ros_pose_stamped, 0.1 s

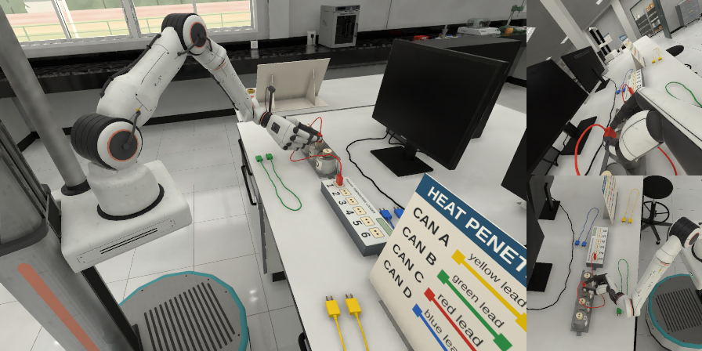R 751 35 114, 85 -36 -37, -41 -91 -3, 8, tips 23 46 176, 22 87 178, 9 64 89, -14 61 80, -31 60 72. Camera 74 -687 590, 42 71 -56, 85 -53 -4
pose: {position: {x: 0.7510, y: 0.0348, z: 0.1141}, orientation: {x: 0.809, y: -0.181, z: 0.550, w: 0.102}}
gripper: {position: 0.0083}
thumb: {thumb_x: 0.0231, thumb_y: 0.0457, thumb_z: 0.1757}
index: {index_x: 0.0219, index_y: 0.0870, index_z: 0.1778}
middle: {middle_x: 0.0095, middle_y: 0.0635, middle_z: 0.0891}
ring: {ring_x: -0.0143, ring_y: 0.0607, ring_z: 0.0795}
little: {little_x: -0.0313, little_y: 0.0597, little_z: 0.0723}

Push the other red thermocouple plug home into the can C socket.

pose: {position: {x: 0.7520, y: 0.0345, z: 0.1133}, orientation: {x: 0.809, y: -0.183, z: 0.550, w: 0.100}}
gripper: {position: 0.0105}
thumb: {thumb_x: 0.0242, thumb_y: 0.0435, thumb_z: 0.1757}
index: {index_x: 0.0220, index_y: 0.0877, index_z: 0.1778}
middle: {middle_x: 0.0093, middle_y: 0.0632, middle_z: 0.0894}
ring: {ring_x: -0.0147, ring_y: 0.0608, ring_z: 0.0795}
little: {little_x: -0.0308, little_y: 0.0597, little_z: 0.0723}
